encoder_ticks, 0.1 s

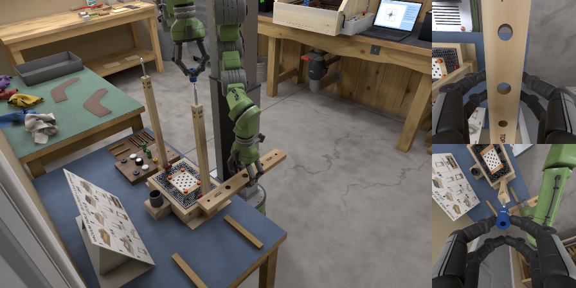R joints -62 69 38 14 58 -145 -32, 380 360 1308, 7 14 -99, -88 47 0, 16, tips 19 -17 146, 18 15 146, -18 6 142, -18 -5 142. L joints 53 -18 65 58 49 -133 -94, 324 517 953, 0 0 -100, 0 100 0, 47, tips 18 31 146, 18 -32 146, -18 -32 146, -18 32 146. Torso joints 825. Base. Camera 864 1052 1663, -50 -63 -60, -75 66 -6
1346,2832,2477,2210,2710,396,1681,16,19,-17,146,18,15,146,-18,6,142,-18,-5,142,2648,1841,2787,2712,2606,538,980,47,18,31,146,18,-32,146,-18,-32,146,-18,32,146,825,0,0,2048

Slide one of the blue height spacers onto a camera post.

1345,2828,2470,2225,2716,388,1689,1,19,-1,140,18,-7,136,-18,-4,137,-18,5,138,2647,1840,2792,2711,2609,532,984,32,18,6,138,21,6,131,-15,4,132,-15,-4,132,823,0,0,2048
